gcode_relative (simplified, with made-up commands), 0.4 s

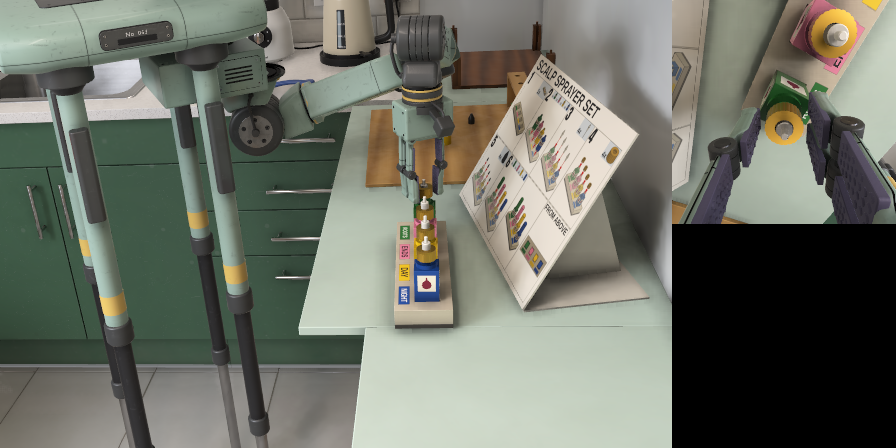R 362 -453 1019, 0 0 -100, -100 4 0, 37. Base. Camera -245 -1577 1585, 33 83 -44, 91 -40 -7

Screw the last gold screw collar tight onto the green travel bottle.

G91 G1 X-0.1 Y-0.1 Z-0.5 A-0.2 B-0.1 C25.1 S36.6
